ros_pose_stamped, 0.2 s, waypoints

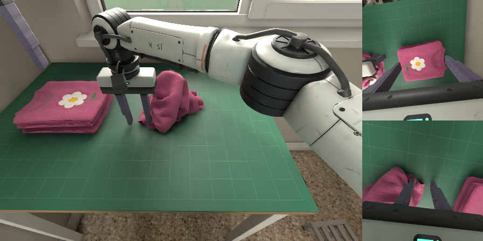R 495 127 781, 0 0 -100, 0 100 0, 46. L 489 374 978, 0 0 -100, 0 100 0, 128. Base. Head 0 48. Camera 149 0 1163, 67 0 -74, 0 -100 0
right_pose: {position: {x: 0.4953, y: 0.1274, z: 0.7814}, orientation: {x: -0.001, y: -1.000, z: 0.000, w: 0.002}}
right_gripper: {position: 0.0457}
left_pose: {position: {x: 0.4892, y: 0.3735, z: 0.9777}, orientation: {x: 0.001, y: 1.000, z: 0.000, w: 0.000}}
left_gripper: {position: 0.1280}
base: {forward: 0.0000, left: 0.0000, turn_left: 0.000}
head: {pan: -0.001, tilt: 0.836}

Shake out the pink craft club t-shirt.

right_pose: {position: {x: 0.4954, y: 0.1274, z: 0.7732}, orientation: {x: 0.000, y: -1.000, z: 0.000, w: 0.000}}
left_pose: {position: {x: 0.4893, y: 0.3735, z: 0.9777}, orientation: {x: 0.002, y: 1.000, z: 0.001, w: -0.008}}
base: {forward: -0.0004, left: 0.0000, turn_left: 0.000}
